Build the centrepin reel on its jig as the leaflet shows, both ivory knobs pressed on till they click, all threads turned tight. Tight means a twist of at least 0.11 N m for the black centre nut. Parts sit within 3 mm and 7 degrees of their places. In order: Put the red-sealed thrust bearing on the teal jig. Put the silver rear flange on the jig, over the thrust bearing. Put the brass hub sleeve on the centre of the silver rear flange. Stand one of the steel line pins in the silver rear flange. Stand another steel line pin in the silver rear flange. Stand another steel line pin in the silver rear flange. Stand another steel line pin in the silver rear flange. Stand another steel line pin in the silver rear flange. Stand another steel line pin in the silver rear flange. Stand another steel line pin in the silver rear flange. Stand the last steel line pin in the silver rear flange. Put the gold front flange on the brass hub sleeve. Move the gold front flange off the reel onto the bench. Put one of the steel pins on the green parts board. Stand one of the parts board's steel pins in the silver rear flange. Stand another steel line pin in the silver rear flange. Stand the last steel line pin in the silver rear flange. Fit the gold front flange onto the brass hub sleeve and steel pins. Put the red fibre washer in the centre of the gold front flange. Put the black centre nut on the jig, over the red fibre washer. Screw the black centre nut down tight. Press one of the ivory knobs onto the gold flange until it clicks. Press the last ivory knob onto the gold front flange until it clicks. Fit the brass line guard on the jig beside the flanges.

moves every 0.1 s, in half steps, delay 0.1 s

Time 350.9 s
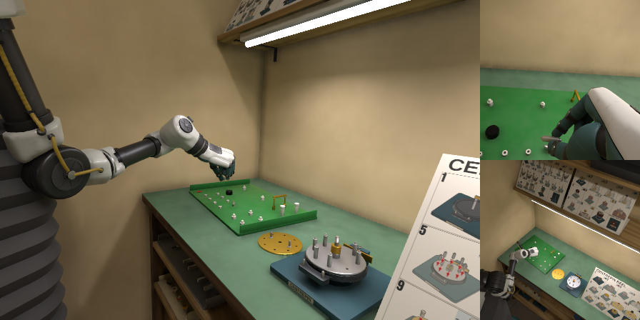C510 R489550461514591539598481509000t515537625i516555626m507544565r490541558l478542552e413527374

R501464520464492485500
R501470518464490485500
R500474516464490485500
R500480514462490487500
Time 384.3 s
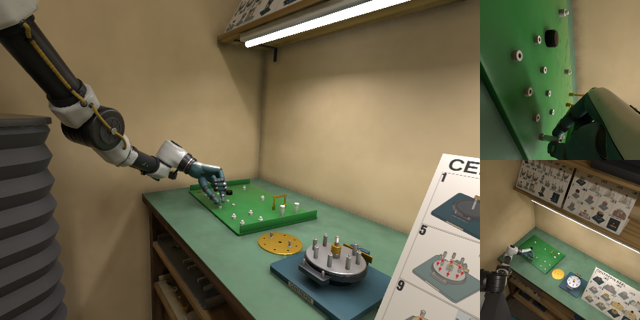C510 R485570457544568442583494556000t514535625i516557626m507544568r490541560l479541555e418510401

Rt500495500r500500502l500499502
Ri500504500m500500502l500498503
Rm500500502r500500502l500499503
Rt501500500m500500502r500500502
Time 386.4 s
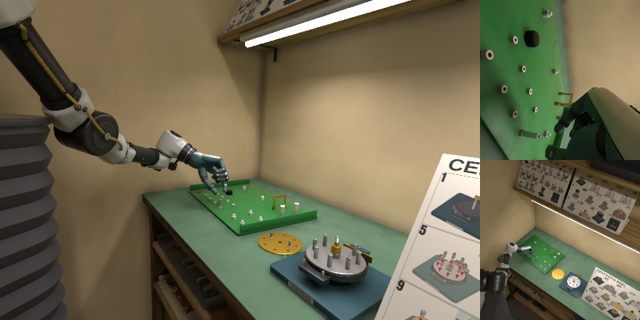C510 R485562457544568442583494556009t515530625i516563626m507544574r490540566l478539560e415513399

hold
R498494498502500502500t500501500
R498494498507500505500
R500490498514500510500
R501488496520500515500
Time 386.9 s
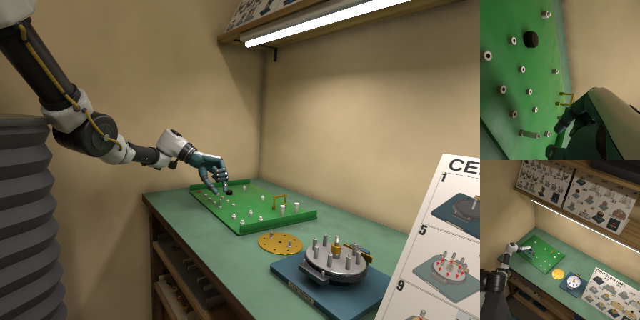C510 R485562457542572445583494555008t515530625i516563626m507544574r490540566l478539560e415514397

R501486494525500519500
R501488494527498522500
R501486494528498524500
R501486494530498524500
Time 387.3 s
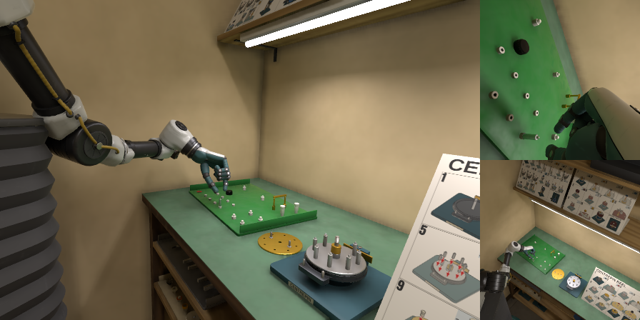C510 R485560457530586459583497555008t515531625i516563626m507544574r490540566l478539560e414518392

R501488494530500524500
R501492494527500522500
R501496496527500522500
R501502494523498519500
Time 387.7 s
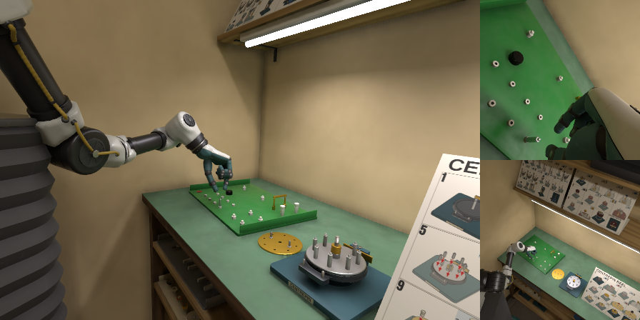C510 R485560457516596477583499555008t515531625i516563626m507544574r490540566l478539560e416521386

R501510496516500512500
R498518498
R498514498
hold
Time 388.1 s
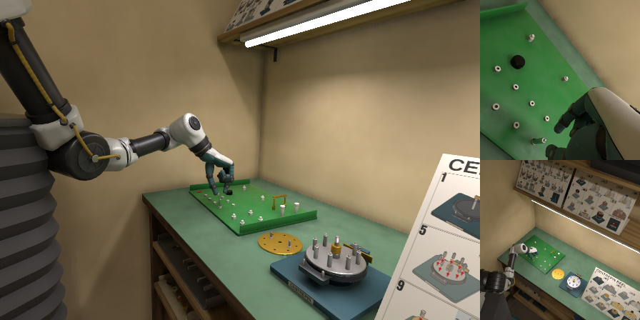C510 R485563456511598483583500555008t515531625i516563626m507544574r490540566l478539560e417523384

hold
R498496500
hold
R498500500
R496506501
R496514499
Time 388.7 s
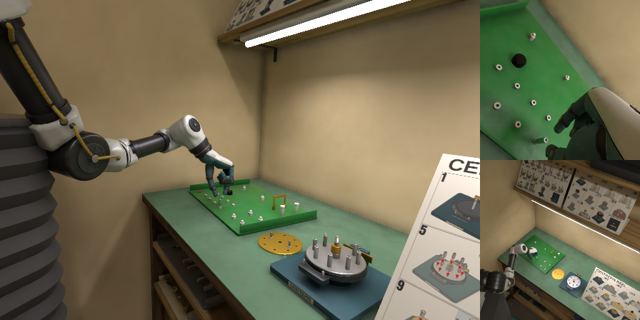C510 R485564457511598484583500555008t515531625i516563626m507544574r490540566l478539560e417523384

R496522499
R498526498
R498520498
R498512498
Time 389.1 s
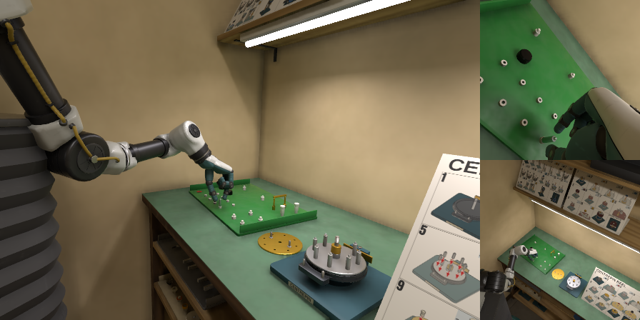C510 R485569456511598483583500555008t515531625i516563626m507544574r490540566l478539560e417523383

hold
hold
hold
Rt500507500i501494500
hold
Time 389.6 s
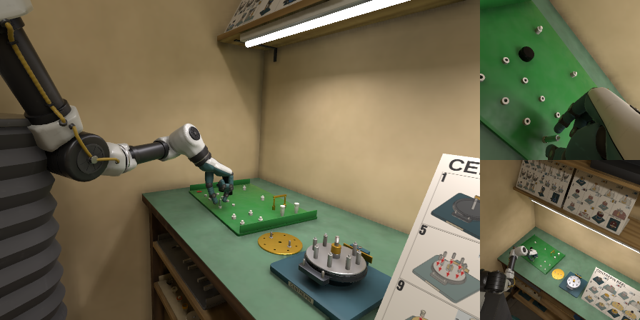C510 R485569456511598484583500555006t515532625i516562626m507544574r490540566l478539560e417523383

Rt500507499i500493499
Rt500506499i500493499
Rt500502499i500498499
Rt500506498i501494498m500500499r500500499l501500499
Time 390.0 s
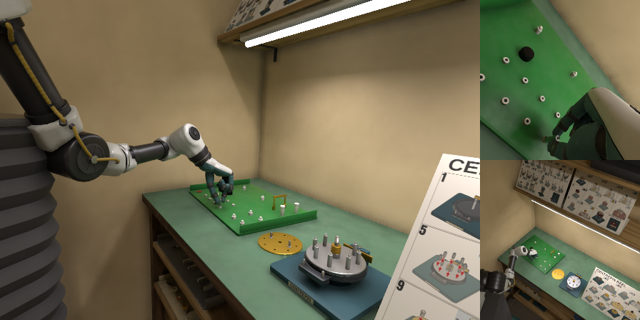C510 R485569456511598484583500555000t515537625i516557626m507544574r490540566l478539560e417523383

Rt500508497i501492497m500500497r500500497l501500497
hold
Rt501507498m500500497r500500497l501500497
Rm500500497r500500497
Rm500500497r500500497l500500498
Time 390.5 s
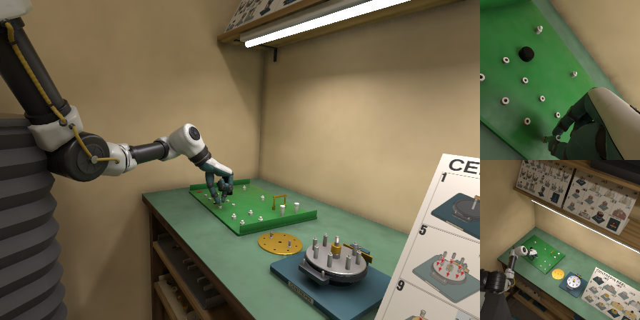C510 R485569456511598484583500555000t515538624i516556625m507544570r490540562l479539556e417523383

hold
Rm500500497r500501497l500501498
hold
R498486498
R499474496m500501498r499501499l500501499
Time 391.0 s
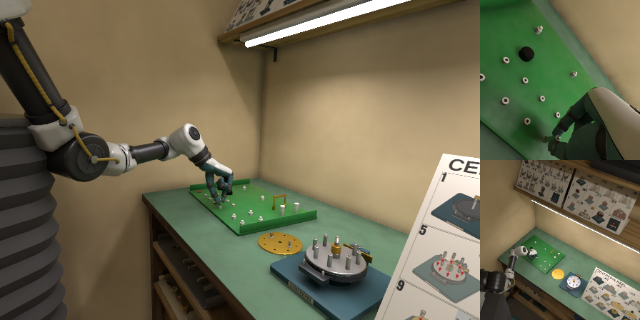C510 R485569456511598483583500555000t515538624i516556625m507544566r490541558l479540553e417523383

R515462480
R532458459
R555464434
R567472420
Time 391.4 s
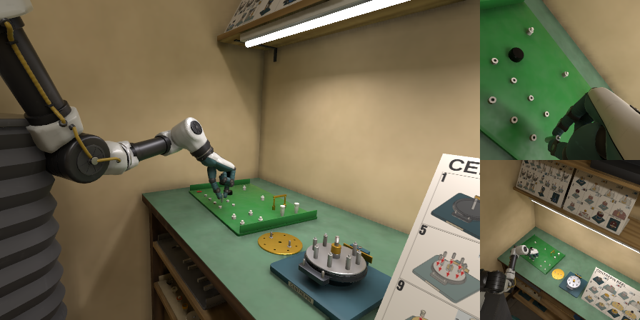C510 R489563451511598484583500555000t515538624i516556625m507545564r490542558l478541553e421525378

R574480413
R572482413
R572484411
R572482411
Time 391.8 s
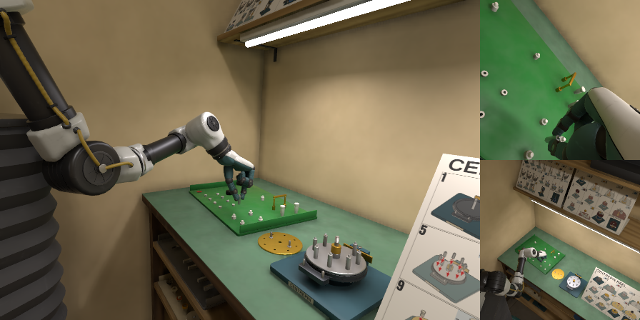C510 R504560435511598484583500555000t515538624i516556625m507545564r490542558l478541553e433526363

R572482413
R574482413
R574484413
R574484413
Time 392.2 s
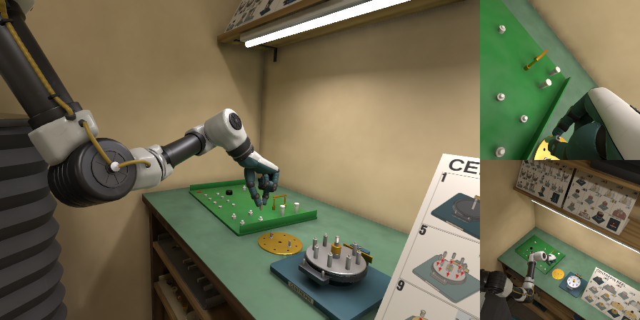C510 R519557417511598484583500555000t515538624i516556625m507545564r490542558l478541553e448522346

R572484413
R572484413
R572484413
R574484413
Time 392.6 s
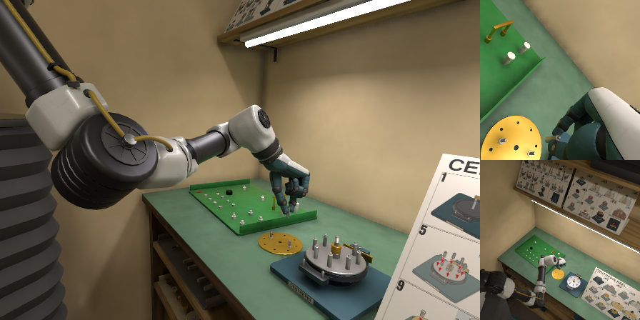C510 R534555400511598484583500555000t515538624i516556625m507545564r490542558l478541553e461510328

R571484415
R567488420
R559498429
R547510445
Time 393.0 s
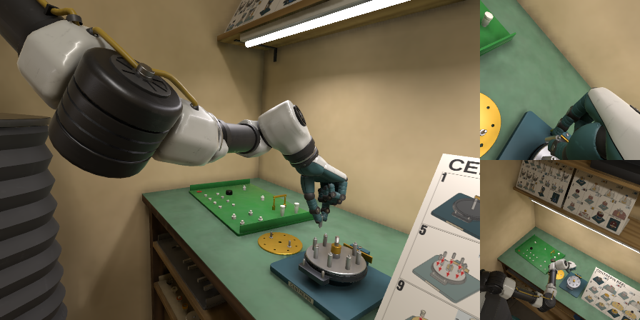C510 R548553384511598484584500555000t515538624i516556625m507545564r490542558l478541553e470496316

R526518468
R508520489
R498516500
R496508503
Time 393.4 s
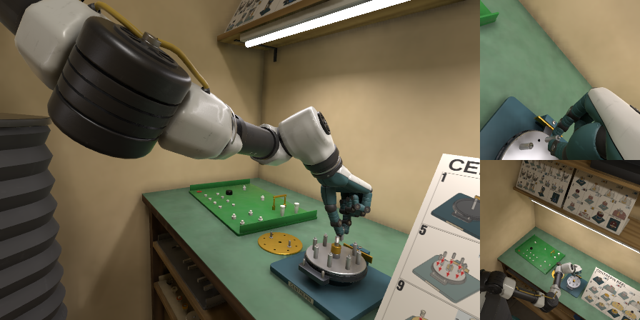C510 R553557378511598484584500555000t515538624i516556625m507545564r490542558l478541553e470496316

hold
hold
hold
R498498500500498500500
R500498500
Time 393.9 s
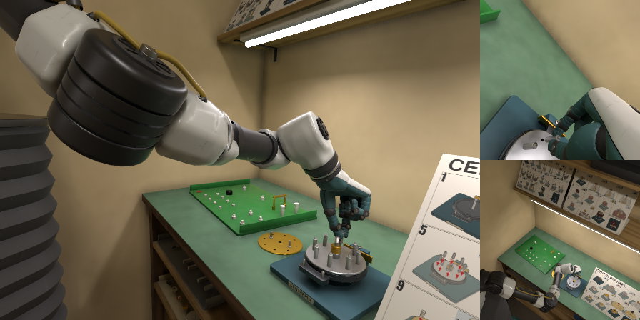C510 R552558378511598484584500555000t515538624i516556625m507545564r490542558l478541553e469497317

R500500500
R500502500
R498504500
R498506500
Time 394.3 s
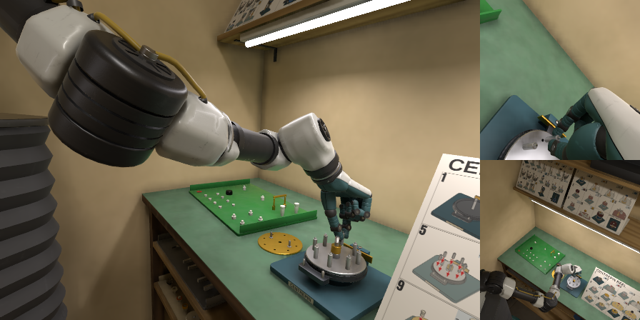C510 R553559378511598484583500556000t515538624i516556625m507545564r490542558l478541553e469498317

R498506502
R498508502
hold
R496502501
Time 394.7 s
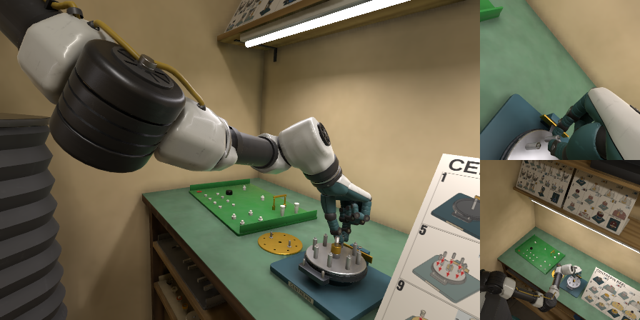C510 R553561378511598484583500556000t515538624i516556625m507545564r490542558l478541553e468499319

hold
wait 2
Rt500504499i500496499
Rt501500500i500499500
Rt500498500i500502500
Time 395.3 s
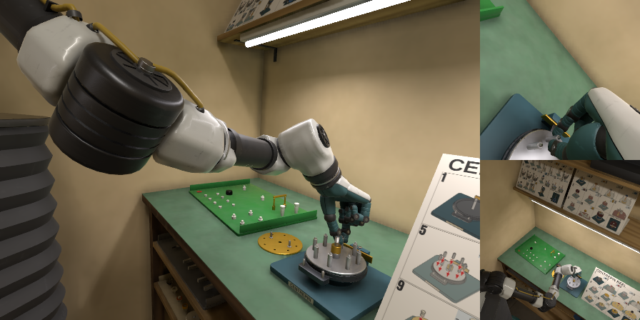C510 R553561378511598484583500556000t515537624i516557626m507545564r490542558l478541553e468499318

Rt500496500i499504500
Rt500496500i499505500
Rm500500501r500500501l500500501
Rt500498500m500500502r500500502l501498502
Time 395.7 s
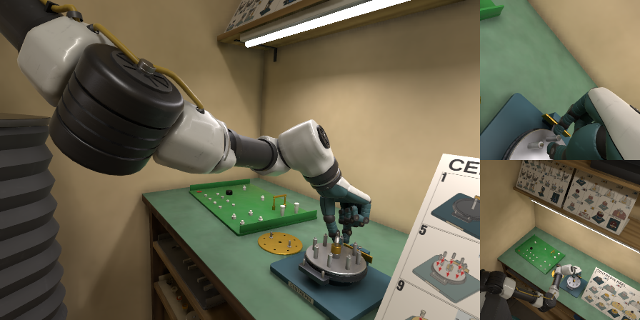C510 R553561378511598484583500556005t515533625i515561626m507545564r490542558l478541553e468500319

Rm500497505l501498503
Rm499499504r500497504l501498503
hold
Rm500500502r500499503l500500502
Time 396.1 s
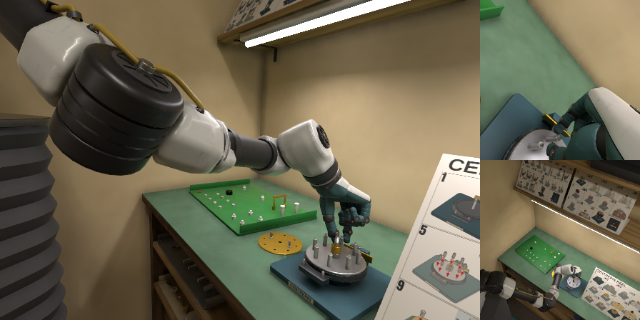C510 R553561378511598484583500556006t515532624i515562626m506543569r490539562l479538556e468499319

Rm500500502
Rm500500502r500500502l500500502
R498494500m500500502r500500502
R498484500m500500502
R498470500500502500500m500500502r500501501l501501501
R495452505500506500500m500500502r500501501
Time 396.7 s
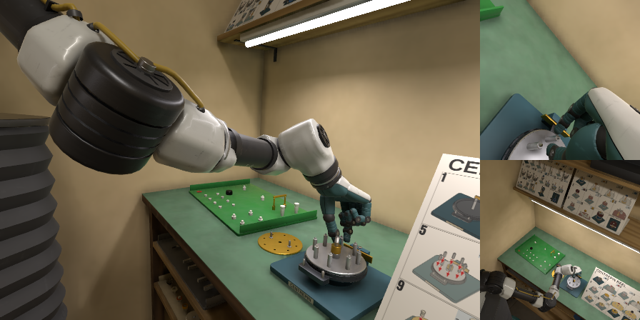C510 R553560378511598484583500556006t515532624i515562626m506543572r490539565l478538559e469498317

R487442510502514498500t500495500i500505500
R480456517506524497500t500483500i500516500
R475480522508534497500t500472500i499527500
R471500526508540499500t500477500i500523500
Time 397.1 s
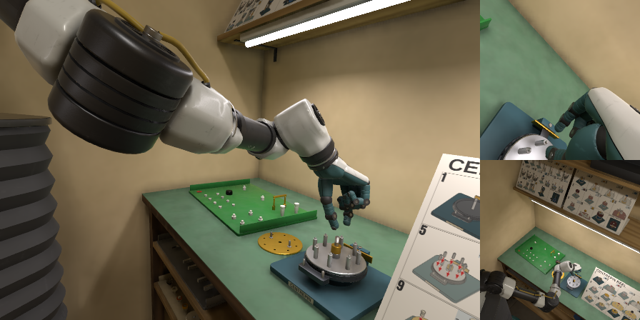C510 R551551380511598485589497546022t515521625i515573626m506543574r490540566l479539559e470496316

R471504526508542499500i500513499
R471506526508540497500
R471510526508540497500
R471512526508540499500t500499500
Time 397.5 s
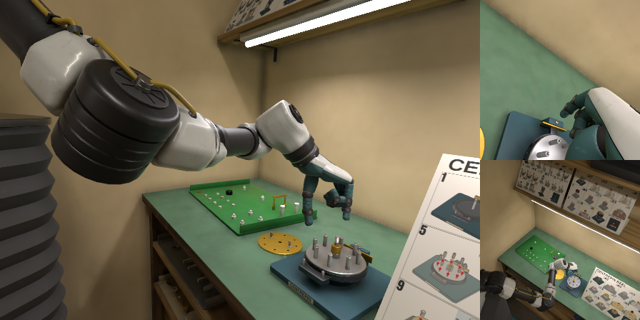C510 R545553385508599488598494520049t515503625i515591625m506543574r490540566l479539560e464507325

R471510526508542499500
R471510526506542499500
R471510526506540499500
R473510526506540499500
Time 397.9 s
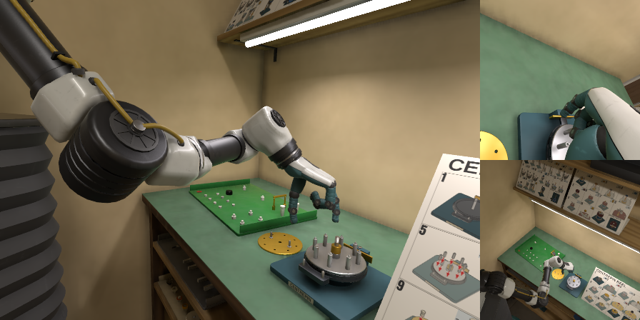C510 R540556391506599491599493491050t515502625i515592625m506543574r490540566l479539560e458515337

R473510524506540499500
R471512524506542501500
R471512524506542501500
R471510526506540501500
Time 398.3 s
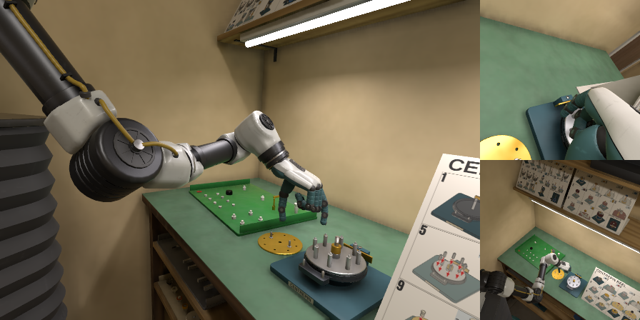C510 R535558396504600495593495464050t515502625i515592625m506543574r490540566l479539560e454518349

R473510526504540501500
R471512526504540501500
R473514524504540501500
R473516522504538501500
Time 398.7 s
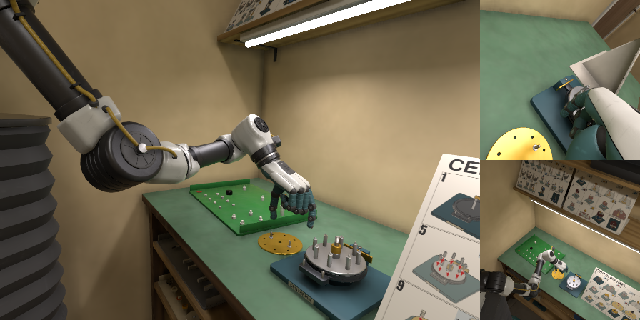C510 R530561401502600498580497440050t515502625i515592625m506543574r490540566l479539560e451519361

R477518520504534501500
R484522512502522502500
R491522505502510502500
R496516501
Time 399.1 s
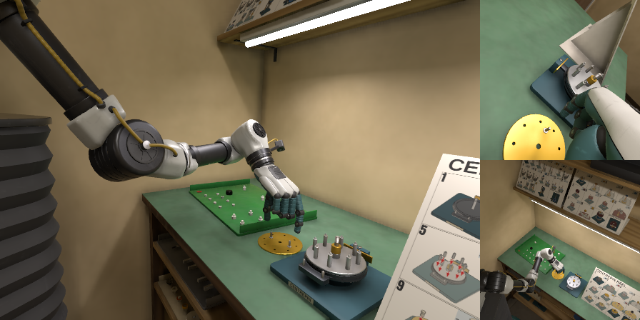C510 R526566404500600500567499426050t515502625i515592625m506543574r490540566l479539560e450518368

R498508500
hold
hold
hold
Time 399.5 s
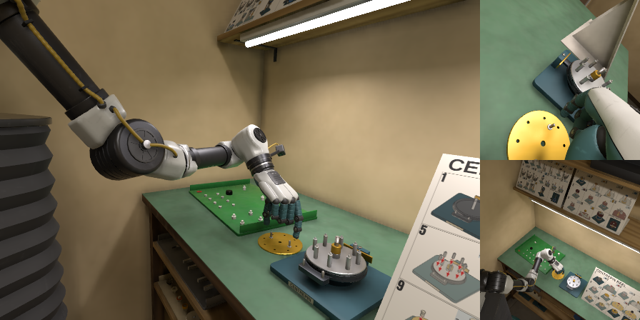C510 R526568405500600500567500425050t515502625i515592625m506543574r490540566l479539560e449518368

R498502498
R498510498
R498520498
R498524500
R498522500
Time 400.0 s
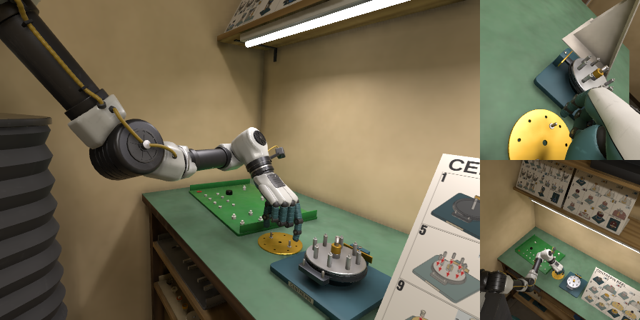C510 R526571404500600500567500425050t515502625i515592625m506543574r490540566l479539560e449518369

R498516500
hold
hold
R498496498
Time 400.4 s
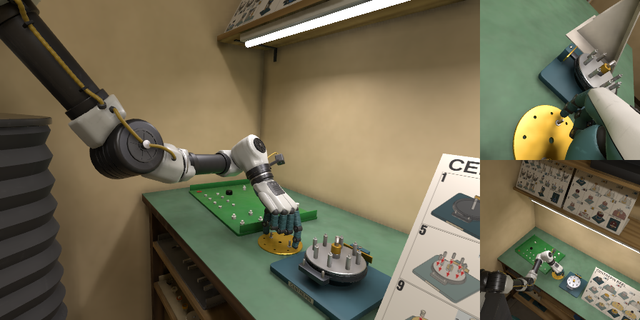C510 R526574405500600500567500425050t515502625i515592625m506543574r490540566l479539560e449518369

Rt500511500i500489500
Rt500502500i500496500
Rt501507500i501493500m500500498r500500498l500500498
Rt500502500i500496500m500501500r500501500l500499500
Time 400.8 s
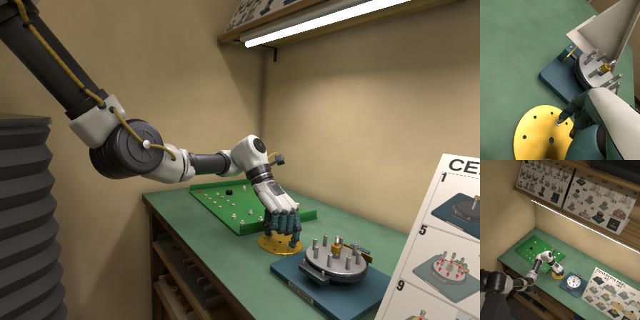C510 R526574404500600500567500425040t515508625i515584625m506544573r490540565l479539559e449518369

Rr500500501l500500501
Rt500501500m500500501r500500501l500500501
Rt501505500i501493500m500500499r500500498l500501499
Rt501509500i501490500m500500497r500500497l501500497
Rr500500497l501500497
Rt500510499i500491499m500500497r500500497
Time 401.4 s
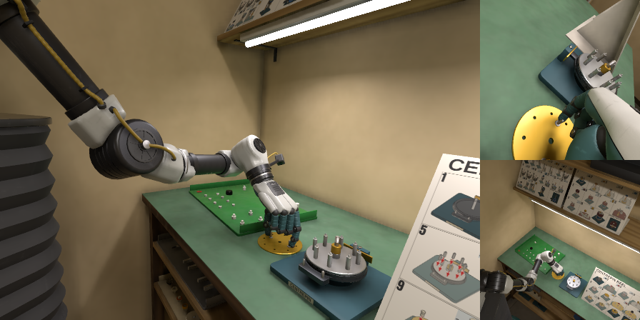C510 R526574404500600500567500425040t515508625i515582626m506544571r490540563l479539557e449518369

Rm500500497r500500497l501500498
Ri501491499m500500497r500500497l500500498
Rm500500497r500500497l500500498
R498494500m500500497l500500498
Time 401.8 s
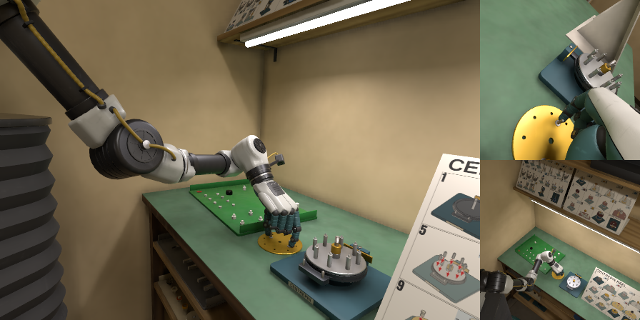C510 R526574404500600500567500425039t515509624i515582625m506544568r490540560l479539554e449518369

R498484500m500500497r500501497l500501498
R498470498
R503444490m500501498l500501498
R509422478500502500500
